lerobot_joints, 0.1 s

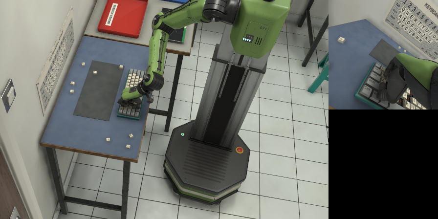R joints -28 40 108 -83 102, 262 -443 25, -1 3 -100, 10 -99 -3, 9, tips 17 29 107, 18 64 107, 7 44 74, -10 40 66. Torso joints 817. Base. Camera 1375 -138 1517, -61 -8 -79, -26 96 10
{"j1.pos": -28.3, "j2.pos": 39.6, "j3.pos": 108.5, "j4.pos": -82.8, "j5.pos": 102.4, "grip.pos": 10, "thumb_x.pos": 17.5, "thumb_y.pos": 29.4, "thumb_z.pos": 106.8, "index_x.pos": 17.7, "index_y.pos": 64.0, "index_z.pos": 106.6, "middle_x.pos": 6.5, "middle_y.pos": 43.7, "middle_z.pos": 73.8, "ring_x.pos": -9.8, "ring_y.pos": 40.4, "ring_z.pos": 66.0, "t1.pos": 817.4, "forward.pos": 0.0, "left.pos": 0.0, "turn_left.pos": 0.0}

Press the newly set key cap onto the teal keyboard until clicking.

{"j1.pos": -29.5, "j2.pos": 40.8, "j3.pos": 110.9, "j4.pos": -84.1, "j5.pos": 103.6, "grip.pos": 12, "thumb_x.pos": 17.5, "thumb_y.pos": 26.9, "thumb_z.pos": 106.8, "index_x.pos": 17.0, "index_y.pos": 67.3, "index_z.pos": 108.4, "middle_x.pos": 6.5, "middle_y.pos": 43.8, "middle_z.pos": 74.0, "ring_x.pos": -9.8, "ring_y.pos": 40.5, "ring_z.pos": 65.9, "t1.pos": 817.0, "forward.pos": 0.1, "left.pos": 0.0, "turn_left.pos": 0.0}
